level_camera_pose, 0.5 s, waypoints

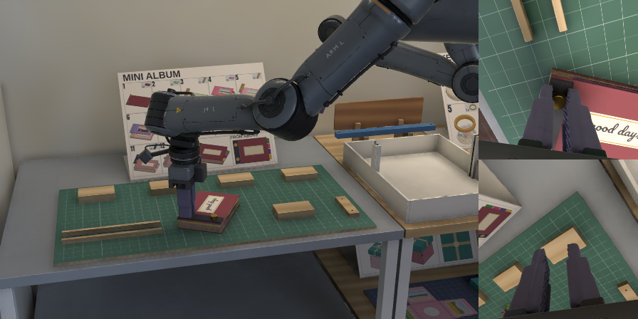R 203 511 1641, -17 98 4, 95 17 -24, 22. L -124 650 1308, 0 100 0, 23 0 97, 15. Base. Camera 702, 0 37 93, 100 1 0
R551628660483598504595517476022 L469663577500600500523500597015 B500500500

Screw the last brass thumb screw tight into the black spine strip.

L469663577500600500568500573030
